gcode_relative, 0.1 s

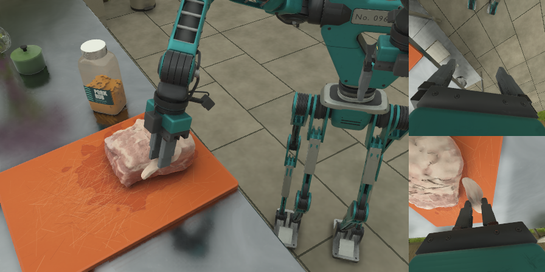R 586 -451 1040, 27 -19 -94, 59 81 1, 24. L 410 -5 1148, 0 0 -100, 0 100 0, 94. Camera 1108 -182 1643, -69 -22 -69, -26 96 -4

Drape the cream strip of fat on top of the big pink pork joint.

T1 G91 G1 X-15.4 Y-13.6 Z7.5 A0.8 B1.0 C-2.3 S25.7
T2 G91 G1 X0.0 Y0.1 Z0.0
